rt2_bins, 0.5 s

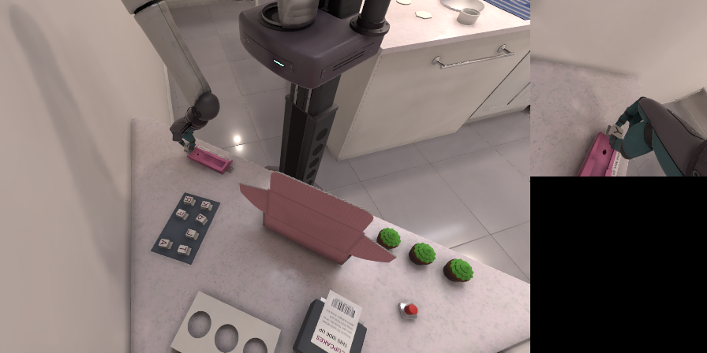R 359 -135 45, -1 0 -100, 39 -92 0, 6, tips 15 32 124, 15 63 125, 6 45 63, -10 42 56, -22 42 51. Base. Camera 513 475 693, -36 -44 -82, -78 63 1

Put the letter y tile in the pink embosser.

0 125 129 119 128 128 128 255 128 128 128 128 128 128 128 128 128 128 128 128 128 128 128 128 128 128
